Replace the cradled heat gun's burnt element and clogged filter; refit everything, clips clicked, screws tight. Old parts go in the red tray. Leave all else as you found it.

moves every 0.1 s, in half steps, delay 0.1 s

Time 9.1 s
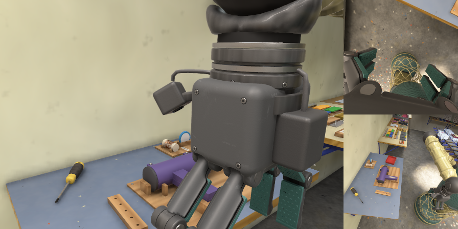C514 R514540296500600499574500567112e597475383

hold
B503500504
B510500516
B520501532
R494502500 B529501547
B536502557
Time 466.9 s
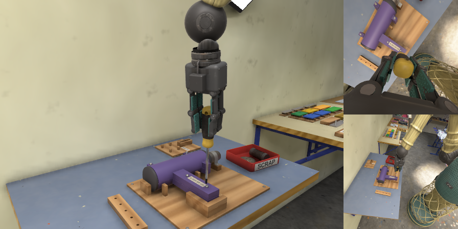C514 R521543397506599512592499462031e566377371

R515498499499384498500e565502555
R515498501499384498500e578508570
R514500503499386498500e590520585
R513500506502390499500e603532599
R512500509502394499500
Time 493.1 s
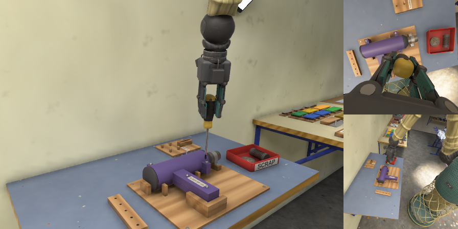C514 R528543435496599514595499532031e552382369

R515500507500386500500e630486596
R512500509502386499500e627498593
R506498511502386499500
R504498511501384497500
R503500514501384497500
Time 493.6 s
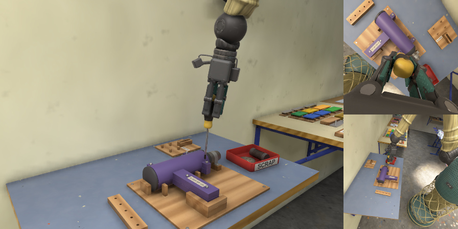C514 R530543438486599503516499599031e585383393

R499500515500384500500
R497498514500386500500
R495498510502386499500
R490498508502386499500e568560571
R487500507502384499500e554566568
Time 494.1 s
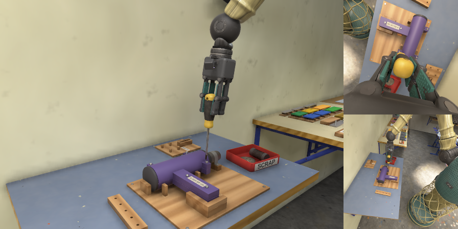C514 R529543441491599489421499561031e610397415

R485500505502384499500
R485500501500386500500
R484498497500386500500
R487498492502386499500
R486498490502384499500
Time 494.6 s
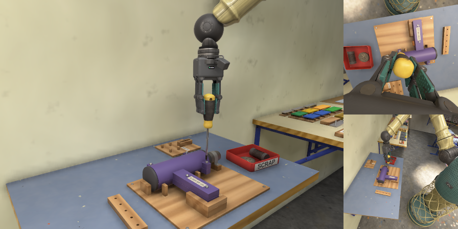C514 R526543442505599487409499459031e617413429

R488498490499398498500e508550535
R493498492499418498500e514550533
R498502494500448500500e510532522
R499506496501478502500
R499508496
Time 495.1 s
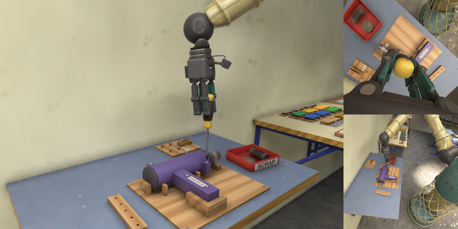C514 R524543441512599493451499413031e619422436

R499510496500500500500
R501508497
hold
hold
R500502500
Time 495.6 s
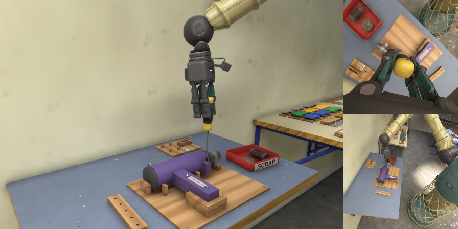C514 R524545440512599493451499413031e619423436

hold
R503504501500532500500
R506504506500580500500
R511506507501612502500e502468476
R514506503501620502500
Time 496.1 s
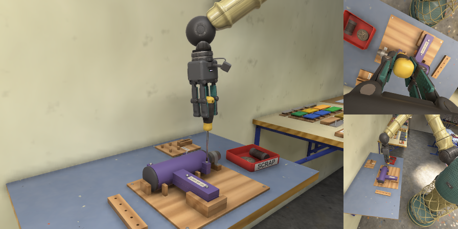C514 R526545442507599488416499446031e619418433

R515506499501622502500
R514506497498624501500
R513506493498624501500
R511506490498622501500
R509506488498622501500
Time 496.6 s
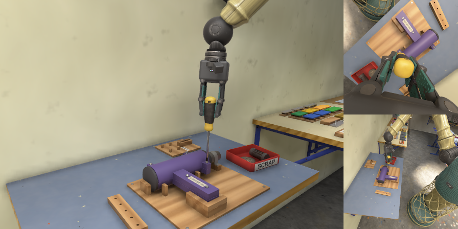C514 R529545441491599489415498552032e613401419

R506506487498622501500
R503504486498622501500
R501504485497622499500
R498504484496624499500
R494504483497624499500
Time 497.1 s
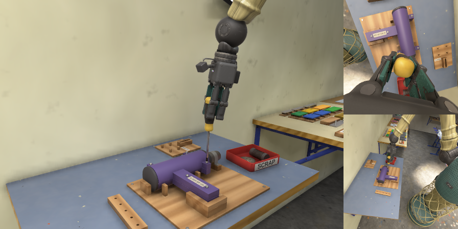C514 R531545438485599503511498599032e588385397

R492504484497622499500
R488504485496620499500
R487504488494622500500
R486504490494622502500
R482504492494622502500
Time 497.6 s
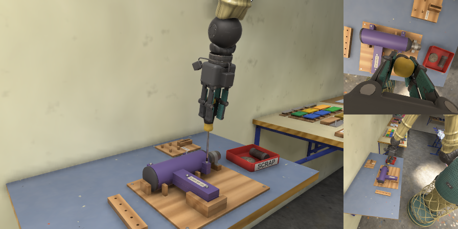C514 R528545435496599516594498533031e553383372

R481504494495622504500
R482504498497622503500
R482504504498620505500
R486504509499622504500
R490504512501622504500
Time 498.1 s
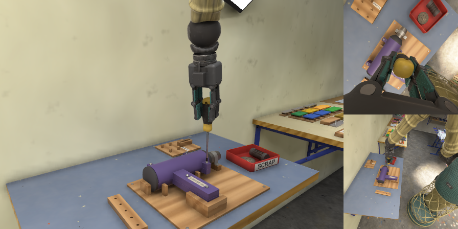C514 R524545436511599509571498430031e518400348

R492506513503620503500
R497506514503620501500
R501506515503622501500
R503506514502622499500
R503506509502590499500
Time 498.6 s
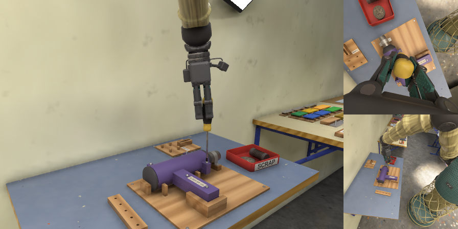C514 R524545440512599494467499406031e501419345

R503506501501542497500
hold
hold
R502504499
R502494499498498501500
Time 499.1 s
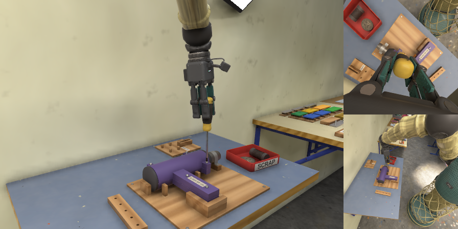C514 R524545440512599493450500413031e499422345

R501486497501492502500e521470505
R498484494501462502500e538448505
R497490491500430500500e541444502
R498496488500410500500e542448500
R500498487500396500500e552442503
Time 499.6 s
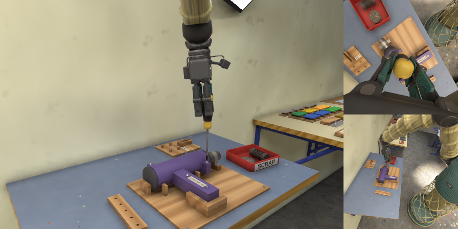C514 R523543439513599498493499400031e508410346

R503498486500388500500e564432513
R505496485502386499500e580426527
R507498489502390499500
R509500490499402498500
R508498493499410498500
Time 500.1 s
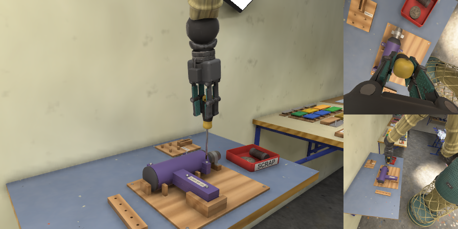C514 R525543436508599511581500441031e528392354

R511498494500406500500e587454552
R513498495500396500500e603456567
R515498499499388498500e621460582
R516498503499384498500e627470588
R515500507500384500500
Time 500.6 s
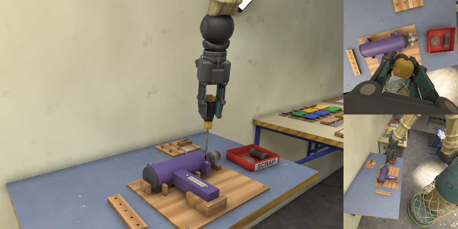C514 R528543435496599513594499534031e557382373

R511500507502386499500
R509498507502386499500
R508498510502386499500
R507500513499386498500
R504500516501384497500
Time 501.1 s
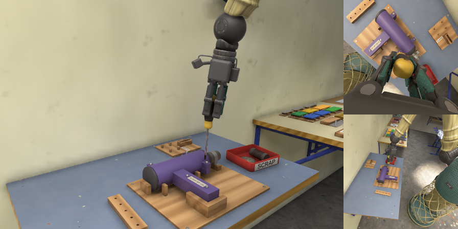C514 R531543438487599503515499599031e590384397

R499498515502384499500
R494498513500386500500
R493500509500386500500
R491500510502384499500
R487500507502384499500
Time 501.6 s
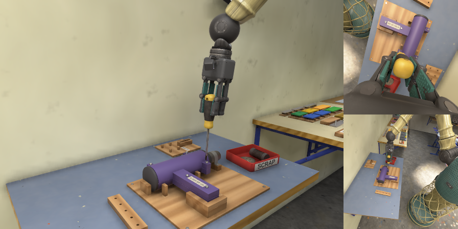C514 R529543441491599490419499559031e616401419

R486498503502386499500
R485498499502386499500
R484498497500384500500
R485500495499384498500e507560544
R487500492500386500500e500552536
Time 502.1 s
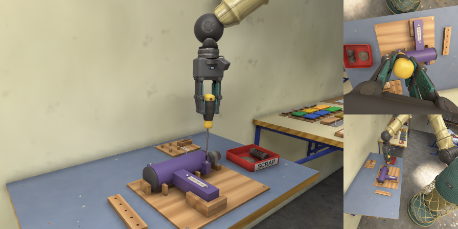C514 R526543442505599488410499457031e622419434

R490498491500400500500e499540526
R494498489502420499500e507544525
R497500491500452500500e509536520
R499506496500480500500e503518509
R500510500
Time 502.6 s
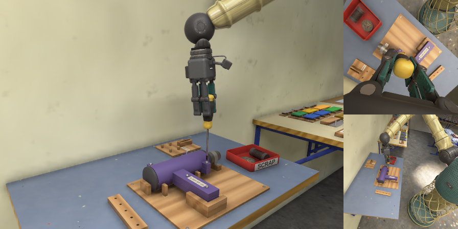C514 R524544440511599493451499413031e624428439

R499512498
R499508498
hold
hold
R506504504500550500500
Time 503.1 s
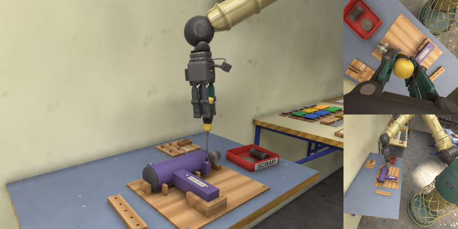C514 R524545440511599493451499413031e623429439

R509506507501600502500e509474484
R513506506501620502500
R516506503501622502500
R515506499498624501500
R513506495498622501500e483434453
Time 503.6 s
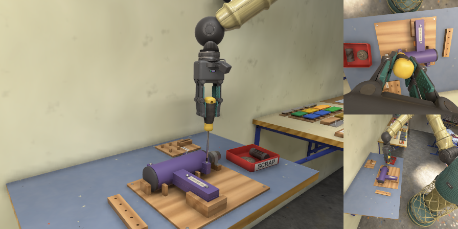C514 R528545442499599487400498497031e625417432

R512506492498622501500e468426446
R511506490498622501500e451420439
R508506487498624501500e428416430
R505506485498624501500e408418420
R503506484496622499500e388424413
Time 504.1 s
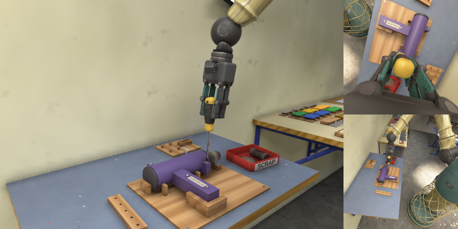C514 R531545439487599496454497589032e610396414

R501504485496620499500e372434410
R496504484497622499500e363446409
R494504483497622499500e361462410
R490504484496622499500e361478410
R488504485496622499500e367492414
